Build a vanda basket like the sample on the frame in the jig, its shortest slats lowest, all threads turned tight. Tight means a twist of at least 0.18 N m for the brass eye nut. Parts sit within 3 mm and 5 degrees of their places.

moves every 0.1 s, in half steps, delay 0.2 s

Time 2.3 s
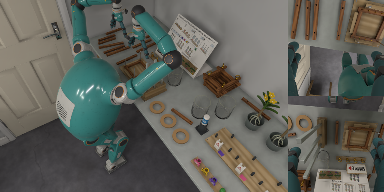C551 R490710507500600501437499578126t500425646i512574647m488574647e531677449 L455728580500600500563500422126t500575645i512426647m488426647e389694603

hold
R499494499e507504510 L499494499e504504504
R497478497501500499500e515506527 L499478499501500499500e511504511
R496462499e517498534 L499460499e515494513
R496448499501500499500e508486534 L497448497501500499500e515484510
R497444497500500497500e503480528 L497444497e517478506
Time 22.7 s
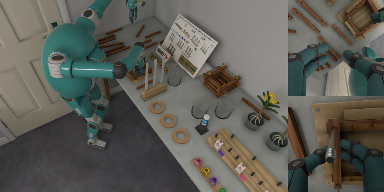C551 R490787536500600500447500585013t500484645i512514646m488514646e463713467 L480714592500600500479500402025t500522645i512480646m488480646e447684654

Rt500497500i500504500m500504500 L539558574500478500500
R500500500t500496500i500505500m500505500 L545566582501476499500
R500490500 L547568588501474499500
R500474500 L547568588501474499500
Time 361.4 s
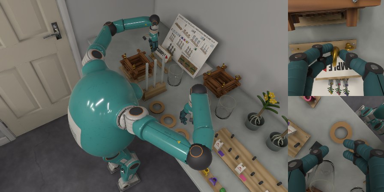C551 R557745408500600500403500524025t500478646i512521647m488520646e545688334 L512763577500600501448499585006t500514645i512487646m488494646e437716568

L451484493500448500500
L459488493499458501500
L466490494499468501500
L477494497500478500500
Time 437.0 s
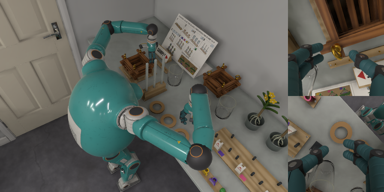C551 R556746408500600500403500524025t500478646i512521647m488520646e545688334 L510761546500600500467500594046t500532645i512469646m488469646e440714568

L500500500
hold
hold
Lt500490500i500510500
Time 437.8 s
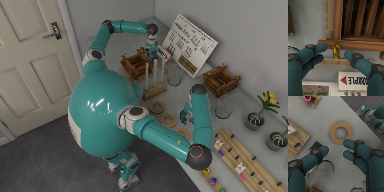C551 R556745408500600500403500524025t500478646i512521647m488520646e545688334 L510761546500600500448500585026t500518645i512481645m488469646e440714568

Lt500484495i500514496
Lt500482493i500514495
Lt500483493i500514494
L501498499t500483493i500515493
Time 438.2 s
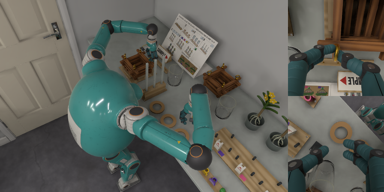C551 R556745408500600500403500524025t500478646i512521647m488520646e545688334 L510761547500600500448500585004t500503642i512494642m488469646e440714568

Lt500483492
Lt500483491
L501500496500500500500t500484489
L503500494500504500500
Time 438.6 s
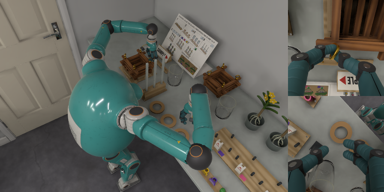C551 R556745408500600500403501524025t500478646i512521647m488520646e545688334 L510761547500600500448500585001t500500643i512494643m488469646e440714568

L501500493500522500500
L501500493499548499500
L501500490499578499500
L500500489500600500500
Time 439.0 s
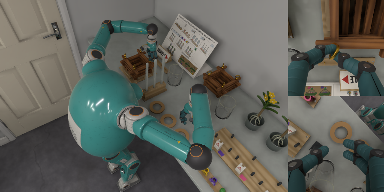C551 R557745408500600500403500524025t500478646i512521647m488520646e545688334 L510761547500600500463500593001t500500642i512494643m488469646e440714568

L497500489499610501500
L497500489499612501500
L496500490499612501500
L493500493499612501500
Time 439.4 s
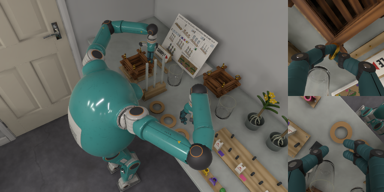C551 R557745408500600500403500524025t500478646i512521647m488520646e545688334 L511761546500600500538500593001t500500642i512494643m488469646e440715568

L492500494499612501500
L490502496500612500500
L490502499500612500500
L489502500499612501500
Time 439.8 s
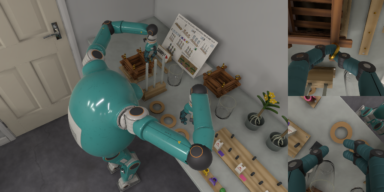C551 R557745408500600500403500524025t500478646i512521647m488520646e545688334 L510761545501600500594499535001t500500642i512494643m488469646e440715568

L489502503499612501500
L490502504500612500500
L490502504500612500500
L491500506501610501500
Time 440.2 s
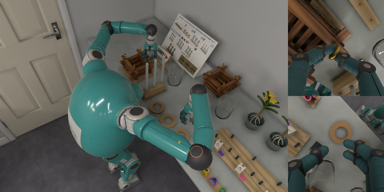C551 R557745408500600500403500524025t500478646i512521647m488520646e545688334 L509761545501600499589499455001t500500642i512494643m488469646e439716568

L493500507501610501500e494494500
L496502510500612500500e494494500
L497502511500612500500
L499502510500610500500
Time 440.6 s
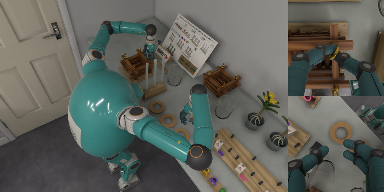C551 R557745408501600500403501524025t500478646i512521647m488520646e545688334 L508761545501600500527500404001t500500642i512494643m488469646e438715568

L501502510500610500500
L501500510500612500500
L503500509500612500500
L504500507500610500500
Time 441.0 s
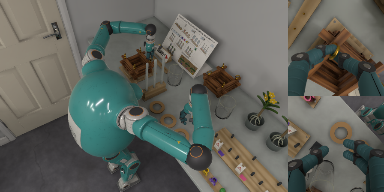C551 R556745408500600500403500524025t500478646i512521647m488520646e545688334 L508761546500600500448500415001t500500642i512494643m488469646e438716568

L507500504500610500500
L508500503500608500500
L508500500499590499500
L507500499499564499500
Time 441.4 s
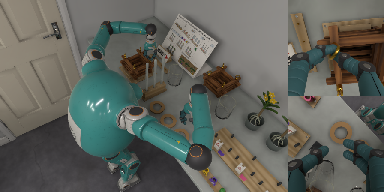C551 R556745408501600500403501524025t500478646i512521647m488520646e545688334 L509762547500600500401500487001t500500642i512494643m488469646e439716568

L507500499500536500500
hold
L506500497
hold
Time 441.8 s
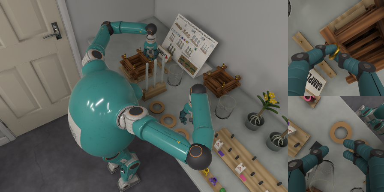C551 R556745408500600500403501524025t500478646i512521647m488520646e545688334 L509762548500600500400500509001t500500642i512494643m488469646e439716568

hold
Lt500504501i500491504
Lt500514502i500486503
Lt500512500i500486503
Lt500511498i500487501
Lt500516501i500486501
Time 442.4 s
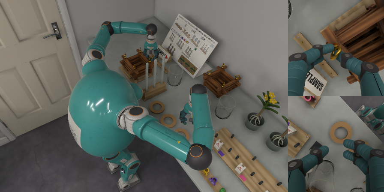C551 R557745408500600500403500524025t500478646i512521647m488520646e545688334 L510762547500600500400500509016t500510643i512483646m488469646e439716568

Lt500520503
hold
hold
Li500498500
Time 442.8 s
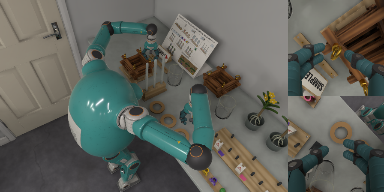C551 R556745408500600500403500524025t500478646i512521647m488520646e545688334 L510762547500600500400500509042t500529645i512471647m488469646e439716568

hold
hold
L499500501500478500500
L499500501500450500500
L497500500500422500500
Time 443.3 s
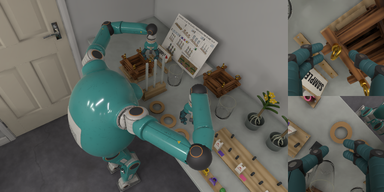C551 R556745408500600500403500524025t500478646i512521647m488520646e545688334 L510762547500600500400500503046t500532645i512469647m488469646e439716568

L497500500500402500500
L496500499500394500500
L496500499500390500500
L497500497501390501500
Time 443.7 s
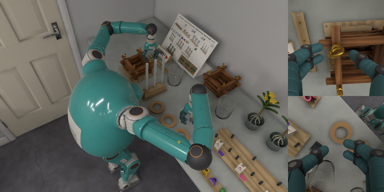C551 R556745408500600500403500524025t500478646i512521647m488520646e545688334 L509762547500600500420500440046t500532645i512469647m488469646e438716568

L497500497501390501500e497492500
L499500496500390500500
L499500496501390499500
L499502496501390501500
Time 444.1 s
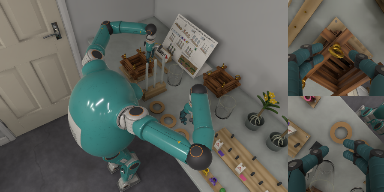C551 R557745408500600500403501524025t500478646i512521647m488520646e545688334 L508761547500600500490500401046t500532645i512469647m488469646e438715568

L500500497501392501500
L501498496500390500500
L503500494500390500500
L503500497500390500500
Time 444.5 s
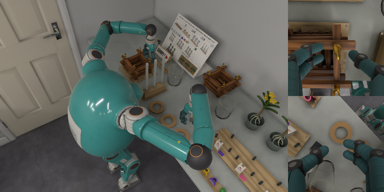C551 R557745408500600500403500524025t500478646i512521647m488520646e545688334 L508762546500600500566500425046t500532645i512469647m488469646e438715568

L503500497501390501500
L504500499501390501500
L504500499500392500500
L506500500501392499500e501492501
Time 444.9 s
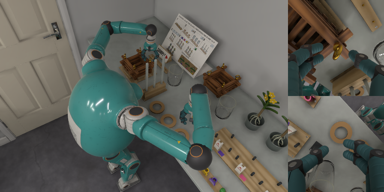C551 R556745408500600500403500524025t500478646i512521647m488520646e545688334 L509762545500600500600500497046t500532645i512469647m488469646e439716568

L504500501500390500500
L504500501500390500500
L504498501501390501500
L503500503501390501500
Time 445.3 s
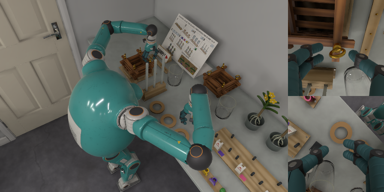C551 R556745408500600500403500524025t500478646i512521647m488520646e545688334 L510762545500600500570500571046t500532645i512469647m488469646e440715568

L501500504500390500500
L501500504500390500500
L500500503500394500500
L500500503500414500500
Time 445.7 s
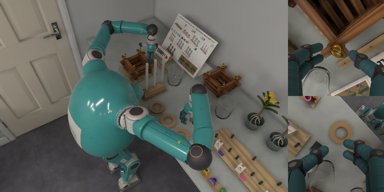C551 R556745408500600500403500524025t500478646i512521647m488520646e545688334 L510761546500600500496500600046t500532645i512469647m488469646e440715568

L500500503500438500500
L501500501500466500500
L500500500
hold
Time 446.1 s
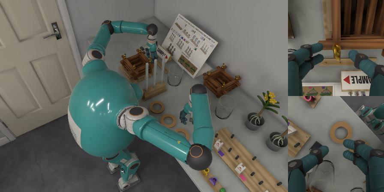C551 R556745408500600500403500524025t500478646i512521647m488520646e545688334 L510761546500600500450501586046t500532645i512469647m488469646e440715568

hold
Lt500491500i500510500
Lt500483499i500514499
Lt500481498i500516497
Lt500481496i500516495
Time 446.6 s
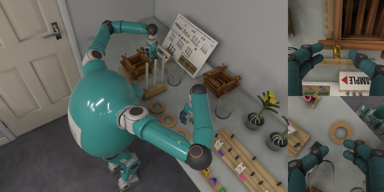C551 R556745408500600500403500524025t500478646i512521647m488520646e545688334 L510761546500600500449501586039t500527645i512473647m488469646e440715568

Lt500482495i500515495
Lt500482494i500514496
Lt500482493i500513496
Lt500483494i500513496
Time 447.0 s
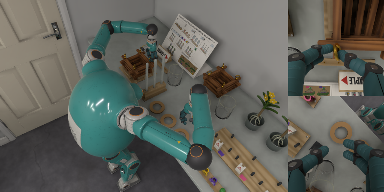C551 R556745408500600500403500524025t500478646i512521647m488520646e545688334 L510762547500600500449500586009t500507642i512491642m488469646e440715568

Lt500483493i500514494
Lt500483492
L501500496500500500500t500483490i500513494
Lt500484489
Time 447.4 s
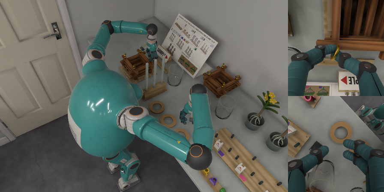C551 R556745408500600500403501524025t500478646i512521647m488520646e545688334 L510761547500600500449500586002t500501643i512494643m488469646e439714568

hold
hold
L503500494500524500500
L501500493500550500500
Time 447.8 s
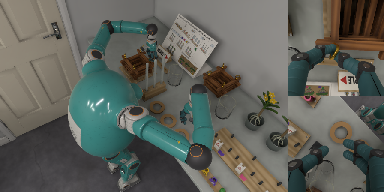C551 R556745408500600500403500524025t500478646i512521647m488520646e545688334 L510762547500600500449500586001t500500643i512493643m488469646e440714568

L503500492500578500500
L501500490499600501500
L499500490497610500500
L496500490497610500500
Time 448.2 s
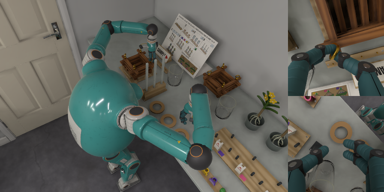C551 R557745408500600500403500524025t500478646i512521647m488520646e545688334 L511762547500600500500500600001t500500643i512494643m488469646e440715568

L493500490500610500500
L494502491500612500500
L493502496499612501500
L492502497499612501500
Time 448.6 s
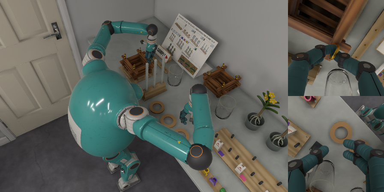C551 R557745408500600500403500524025t500478646i512521647m488520646e545688334 L511761545501600500573499568001t500500642i512493643m488469646e440715568

L490502499500612500500e493494501
L489502500500610500500
L489502503501610501500
L490502504501612501500
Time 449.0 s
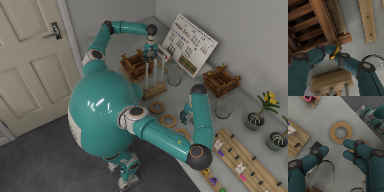C551 R557746408500600500403500524025t500478646i512521647m488520646e545688334 L510761545501600500600499493001t500500642i512494643m488469646e439715568

L490502504499610501500
L490502507499610501500
L493502510500610500500
L494502511500610500500
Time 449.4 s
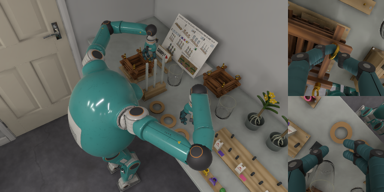C551 R557745408500600500403500524025t500478646i512521647m488520646e545688334 L509762545500600499563499422001t500500642i512494643m488469646e439715568

L496502510500610500500
L499502510500610500500
L500502511500612500500
L501502510500610500500
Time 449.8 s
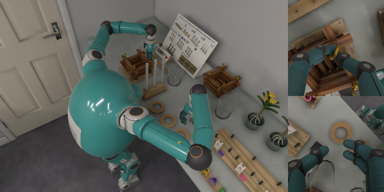C551 R556745408500600500403500524025t500478646i512521647m488520646e545688334 L508762546500600499486499401001t500500642i512494643m488469646e438716568

L503502509500610500500
L506502509500610500500
L508500506500610500500
L508500503500608500500
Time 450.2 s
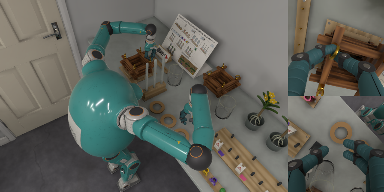C551 R556745408500600500403500524025t500478646i512521647m488520646e545688334 L508762547500600500418500443001t500500642i512494643m488469646e438716568

L507502501499588499500
L507500499499564499500
L507500499500536500500
hold
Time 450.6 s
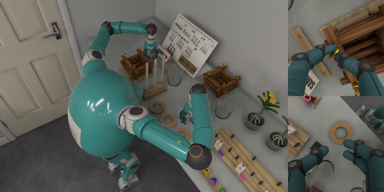C551 R556745408500600500403501524025t500478646i512521647m488520646e545688334 L509762547500600499400500504001t500500642i512494643m488469646e439717568

hold
hold
Lt500503500i500491503
Lt500513501i500486503
L504500499t500511499
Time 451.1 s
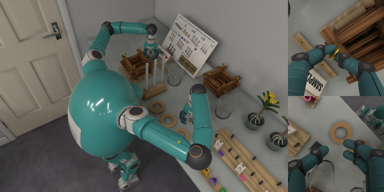C551 R556745408500600500403501524025t500478646i512521647m488520646e545688334 L509762547499600500400499509002t500501643i512493643m488469646e439717568

Lt500510498i500487502
Lt500516501i500487501
Lt500520503i500489500
hold
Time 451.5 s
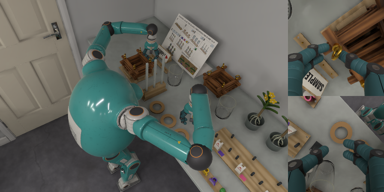C551 R557745408500600500403500524025t500478646i512521647m488520646e545688334 L510762547500600500400500509025t500515642i512476647m488469646e440717568

Lt500509502
hold
hold
L500500500500478500500t500501500
L499500501501450499500
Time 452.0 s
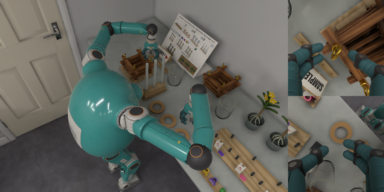C551 R556745408500600500403500524025t500478646i512521647m488520646e545688334 L510762547500600500400500509045t500531645i512469646m488469646e440717568

L497500500501422499500e493492501
L496500499500402500500
L496500499500392500500
L496502499500390500500
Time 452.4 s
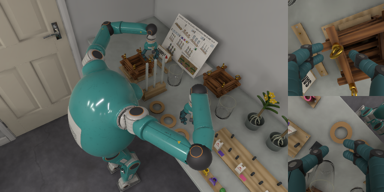C551 R556745408500600500403500524025t500478646i512521647m488520646e545688334 L509762547500600500406500466046t500532645i512469646m488469646e439716568

L497500497500390500500
L497500497500390500500
L497500497501388501500
L499500496501388501500
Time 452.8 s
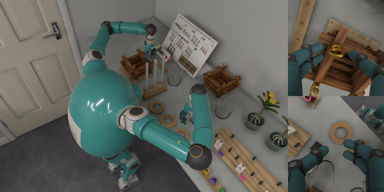C551 R556745408500600500403500524025t500478646i512521647m488520646e545688334 L508762547500600500461500408046t500532645i512469646m488469646e438716568

L500500494500390500500
L500500494500390500500
L501500496500390500500
L503500497500390500500e501492499
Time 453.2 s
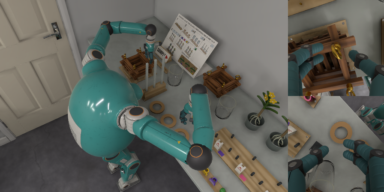C551 R557745408500600500403500524025t500478646i512521647m488520646e545688334 L508762546500600500541500409046t500532645i512469646m488469646e438716568

L503500497500390500500
L503498497501390501500
L503502497501390501500
L504500499500390500500
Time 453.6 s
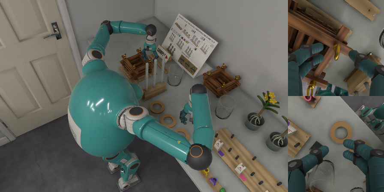C551 R556745408500600500403500524025t500478646i512521647m488520646e545688334 L509762545500600500595500469046t500532645i512469646m488469646e439715568

L506500500500388500500
L504500501500388500500
L504500501501390501500
L503500503501390501500
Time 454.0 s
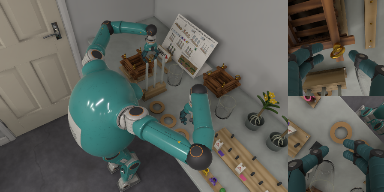C551 R556745408500600500403500524025t500478646i512521647m488520646e545688334 L510762545500600500587500549046t500532645i512469646m488469646e439715568

L503500503500390500500
L501500504500390500500
L501500504500390500500
L501500504501394501500
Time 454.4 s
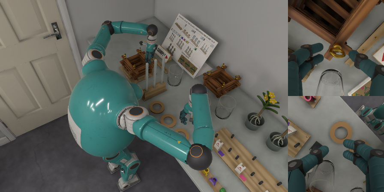C551 R557745408500600500403500524025t500478646i512521647m488520646e545688334 L510762546500600500523500597046t500532645i512469646m488469646e440715568

L500500503501412501500
L500500503500436500500e497492500
L499500501500466500500
hold
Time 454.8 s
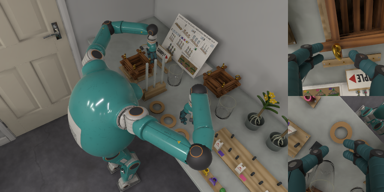C551 R557745408500600500403500524025t500478646i512521647m488520646e545688334 L510762546500600500454500589046t500532645i512469646m488469646e440715568

L500502500
hold
Lt500491500i500510500
Lt500483499i500513499
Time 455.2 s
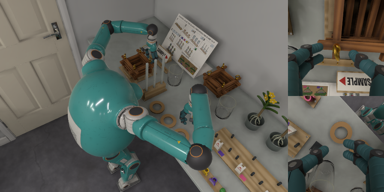C551 R556745408500600500403500524025t500478646i512521647m488520646e545688334 L510762547500600500446500584046t500532645i512469646m488469646e440714568

Lt500481498i500516497
Lt500481497i500516496
Lt500482495i500515496
Lt500482494i500514496
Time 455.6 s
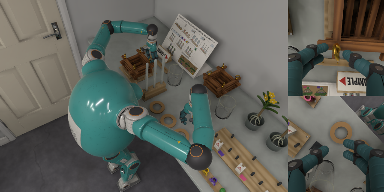C551 R556745408500600500403500524025t500478646i512521647m488520646e545688334 L510762547500600500446500584022t500515644i512483645m488469646e440714568

Lt500482493i500514495
Lt500482493i500514494
Lt500482492i500515492
Lt500482491
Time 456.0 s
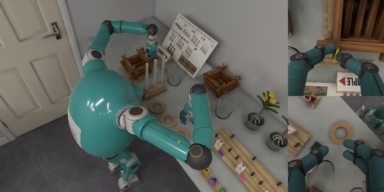C551 R556745408500600500403500524025t500478646i512521647m488520646e545688334 L510762547500600500446500584003t500502642i512493643m488469646e440714568

Lt500483489
Lt500484488
hold
L503500494499504499500
